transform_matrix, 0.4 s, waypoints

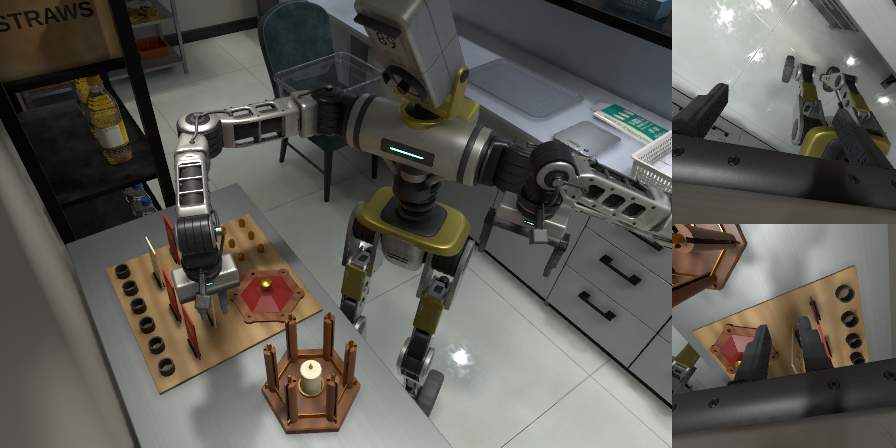R 523 -210 222, 0 0 -100, 80 -60 0, 30. L 220 271 355, 0 0 -100, 0 -100 0, 110. Base. Camera 925 259 1010, -65 -33 -69, -48 88 3
right matrix: 0.597 0.802 0.002 0.523 0.802 -0.597 0.003 -0.210 0.004 -0.001 -1.000 0.222; gripper: 0.030
left matrix: 1.000 0.001 0.000 0.220 0.001 -1.000 -0.001 0.271 0.000 0.001 -1.000 0.355; gripper: 0.110
base: 0.000 0.000 0.000

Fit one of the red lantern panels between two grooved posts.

right matrix: 0.463 0.886 -0.005 0.526 0.886 -0.463 -0.001 -0.303 -0.003 -0.004 -1.000 0.167
left matrix: 1.000 0.001 0.000 0.220 0.001 -1.000 0.000 0.271 0.000 0.000 -1.000 0.354
